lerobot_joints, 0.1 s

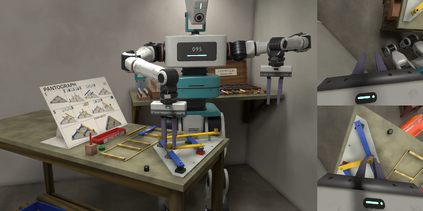R joints 84 18 -95 55 -90 81 49, 599 -156 60, 0 1 -100, -20 -98 -1, 23. L joints 118 76 -113 125 -83 89 29, 351 328 167, 0 0 -100, -32 -95 0, 31. Torso joints 319. Base. Camera 1601 -176 435, -98 -2 -22, -1 100 -2
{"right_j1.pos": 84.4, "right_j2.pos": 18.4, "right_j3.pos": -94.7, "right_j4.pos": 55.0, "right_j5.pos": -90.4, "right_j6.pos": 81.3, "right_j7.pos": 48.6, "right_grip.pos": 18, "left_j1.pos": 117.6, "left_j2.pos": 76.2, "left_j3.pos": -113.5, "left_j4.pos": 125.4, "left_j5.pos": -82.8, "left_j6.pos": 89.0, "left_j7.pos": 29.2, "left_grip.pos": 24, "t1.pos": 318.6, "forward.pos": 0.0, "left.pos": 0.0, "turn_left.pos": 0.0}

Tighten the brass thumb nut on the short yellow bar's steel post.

{"right_j1.pos": 84.4, "right_j2.pos": 18.3, "right_j3.pos": -94.4, "right_j4.pos": 54.9, "right_j5.pos": -90.6, "right_j6.pos": 81.6, "right_j7.pos": 75.9, "right_grip.pos": 14, "left_j1.pos": 117.6, "left_j2.pos": 76.2, "left_j3.pos": -113.5, "left_j4.pos": 125.4, "left_j5.pos": -82.8, "left_j6.pos": 89.0, "left_j7.pos": 29.2, "left_grip.pos": 24, "t1.pos": 318.7, "forward.pos": 0.0, "left.pos": 0.0, "turn_left.pos": 0.0}
